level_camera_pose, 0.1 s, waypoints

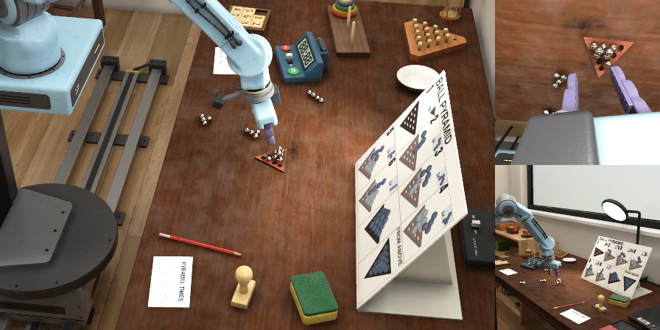R 65 1117 1464, 21 98 4, 18 0 -98, 44. Base. Camera 1179, 1 64 77, 100 -2 0
R516779616521598504518500402044 B500500500

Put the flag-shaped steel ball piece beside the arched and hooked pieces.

R513780625522598498493500400044 B500499500
